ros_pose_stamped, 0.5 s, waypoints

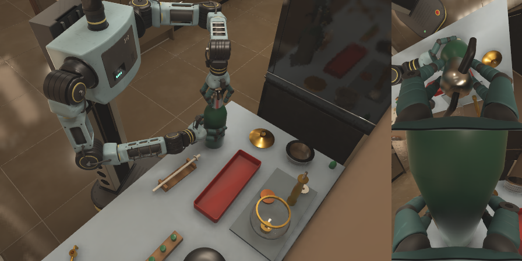R 449 82 114, 45 86 -24, 89 -46 0, 84, tips 19 -49 131, 19 51 131, -19 51 131, -19 -50 132. L 450 84 261, 0 0 -100, 72 69 0, 43, tips 19 29 130, 19 -30 130, -19 -30 131, -19 30 131. Base. Camera 677 -713 1041, -24 60 -76, 93 36 0
right_pose: {position: {x: 0.4492, y: 0.0818, z: 0.1137}, orientation: {x: -0.674, y: -0.409, z: -0.527, w: 0.318}}
right_gripper: {position: 0.0844}
right_thumb: {thumb_x: 0.0186, thumb_y: -0.0492, thumb_z: 0.1311}
right_index: {index_x: 0.0186, index_y: 0.0514, index_z: 0.1315}
right_middle: {middle_x: -0.0186, middle_y: 0.0507, middle_z: 0.1314}
right_ring: {ring_x: -0.0186, ring_y: -0.0502, ring_z: 0.1316}
left_pose: {position: {x: 0.4499, y: 0.0837, z: 0.2606}, orientation: {x: 0.391, y: 0.920, z: 0.001, w: 0.001}}
left_gripper: {position: 0.0428}
left_thumb: {thumb_x: 0.0195, thumb_y: 0.0294, thumb_z: 0.1302}
left_index: {index_x: 0.0186, index_y: -0.0296, index_z: 0.1305}
left_middle: {middle_x: -0.0186, middle_y: -0.0302, middle_z: 0.1308}
left_ring: {ring_x: -0.0186, ring_y: 0.0300, ring_z: 0.1307}
base: {forward: 0.0000, left: 0.0000, turn_left: 0.000}

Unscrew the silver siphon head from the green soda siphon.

right_pose: {position: {x: 0.4493, y: 0.0817, z: 0.1140}, orientation: {x: -0.673, y: -0.408, z: -0.528, w: 0.319}}
right_gripper: {position: 0.0695}
right_thumb: {thumb_x: 0.0186, thumb_y: -0.0149, thumb_z: 0.1274}
right_index: {index_x: 0.0186, index_y: -0.0032, index_z: 0.1201}
right_middle: {middle_x: -0.0186, middle_y: -0.0044, middle_z: 0.1194}
right_ring: {ring_x: -0.0186, ring_y: 0.0021, ring_z: 0.1211}
left_pose: {position: {x: 0.4496, y: 0.0833, z: 0.3153}, orientation: {x: 0.391, y: 0.920, z: 0.001, w: 0.001}}
left_gripper: {position: 0.0233}
left_thumb: {thumb_x: 0.0189, thumb_y: 0.0193, thumb_z: 0.1306}
left_index: {index_x: 0.0186, index_y: -0.0196, index_z: 0.1305}
left_middle: {middle_x: -0.0186, middle_y: -0.0199, middle_z: 0.1307}
left_ring: {ring_x: -0.0186, ring_y: 0.0191, ring_z: 0.1307}
